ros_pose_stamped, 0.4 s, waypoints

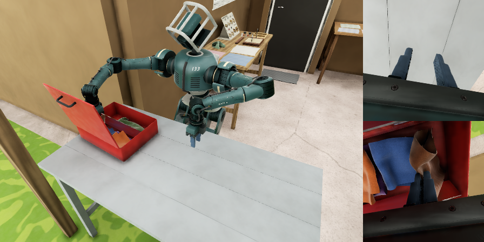R 569 -338 106, 0 -16 -99, -2 -99 16, 3. L 433 246 119, 0 -1 -100, -100 -1 0, 40. Base. Camera 1108 624 833, -66 -45 -60, -55 84 -2
right_pose: {position: {x: 0.5687, y: -0.3380, z: 0.1064}, orientation: {x: 0.997, y: -0.009, z: -0.001, w: 0.080}}
right_gripper: {position: 0.0032}
left_pose: {position: {x: 0.4330, y: 0.2463, z: 0.1189}, orientation: {x: 0.711, y: -0.703, z: 0.001, w: 0.004}}
left_gripper: {position: 0.0402}
base: {forward: 0.0000, left: 0.0000, turn_left: 0.000}

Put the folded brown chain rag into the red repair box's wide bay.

right_pose: {position: {x: 0.5682, y: -0.3019, z: 0.0924}, orientation: {x: 0.988, y: -0.009, z: -0.002, w: 0.157}}
right_gripper: {position: 0.0000}
left_pose: {position: {x: 0.4329, y: 0.2464, z: 0.1186}, orientation: {x: 0.711, y: -0.703, z: 0.001, w: 0.004}}
base: {forward: 0.0000, left: 0.0001, turn_left: 0.000}
